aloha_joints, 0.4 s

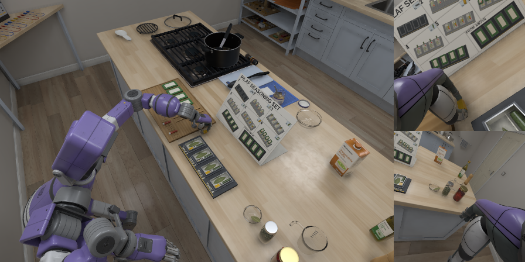R joints 155 72 -76 122 -85 100 -131, 414 -270 1170, 0 0 -100, 100 0 0, 96, tips 15 -12 123, 21 106 124, 4 106 125, -13 107 122. L joints 113 71 -80 96 57 -71 58, 578 425 932, 0 0 -100, -87 -49 0, 9, tips 15 -30 124, 16 -65 125, 6 -44 70, -10 -40 62. Torso joints 366. Base. Camera 539 -464 1953, 0 66 -75, 100 0 0
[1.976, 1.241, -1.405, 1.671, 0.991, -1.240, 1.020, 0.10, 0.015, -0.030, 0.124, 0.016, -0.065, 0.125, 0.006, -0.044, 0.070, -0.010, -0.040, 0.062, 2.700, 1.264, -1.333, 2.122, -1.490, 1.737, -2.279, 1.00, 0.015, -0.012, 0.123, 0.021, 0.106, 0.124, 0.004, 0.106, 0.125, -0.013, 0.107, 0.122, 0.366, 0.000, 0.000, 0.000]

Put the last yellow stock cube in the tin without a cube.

[2.086, 1.199, -1.406, 1.785, 1.014, -1.407, 1.107, 0.00, 0.016, -0.036, 0.123, 0.016, -0.060, 0.124, 0.006, -0.044, 0.066, -0.010, -0.041, 0.059, 2.701, 1.263, -1.332, 2.120, -1.490, 1.738, -2.279, 1.00, 0.015, -0.012, 0.123, 0.021, 0.106, 0.124, 0.004, 0.106, 0.125, -0.013, 0.107, 0.122, 0.365, 0.000, 0.000, 0.000]
